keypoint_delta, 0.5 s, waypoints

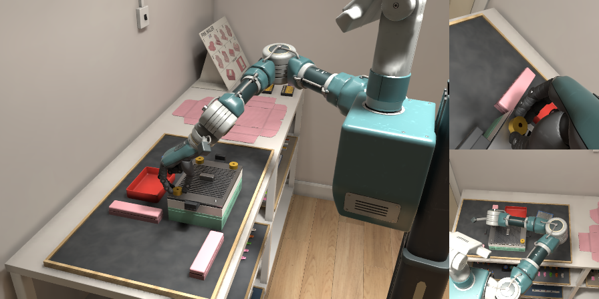R -112 629 945, 1 100 1, -99 1 11, 19, tips 17 29 124, 24 63 125, 6 63 125, -10 40 63, -21 39 56. Base. Camera 743, 1 48 88, 100 -2 0

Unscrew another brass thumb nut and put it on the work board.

R498498498480500520521500481t499514496i499493498m500493497r500501495l500501496 B500500500
